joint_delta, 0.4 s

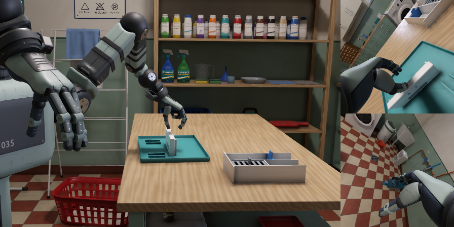R joints 156 36 52 99 67 -20 -31, 509 -222 283, 0 0 -100, 100 0 0, 81, tips 13 -10 103, 18 89 104, 3 90 105, -11 90 102. L joints 155 35 -103 109 -63 -4 -31, 171 634 98, 1 0 -100, -78 -62 -1, 31, tips 12 -18 104, 20 -61 105, 5 -61 105, -8 -34 56. Torso joints 631. Base. Camera 936 -590 419, -53 83 -19, 84 54 1

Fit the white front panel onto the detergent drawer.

R500500500499500500499500 L487539457474448507493501t500500500i500500500m500500500r500500500 B500500500
